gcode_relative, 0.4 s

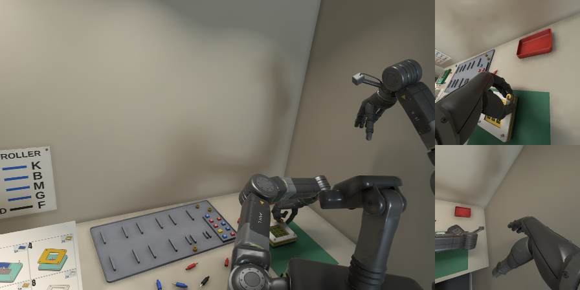R 545 -86 1293, 0 0 -100, 100 -1 0, 96, tips 15 -12 123, 21 106 124, 4 106 125, -13 107 122, -28 104 102. L 630 82 850, 0 0 -100, -33 -94 0, 20, tips 15 -30 124, 24 -66 126, 6 -64 125, -10 -40 66, -21 -39 60. Base. Camera -459 280 1599, 92 8 -39, 13 -99 10

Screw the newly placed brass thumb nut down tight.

T1 G91 G1 X0.1 Y-0.5 Z-0.1
T2 G91 G1 X4.6 Y1.6 Z0.1 A0.0 B0.0 C0.0 S19.0
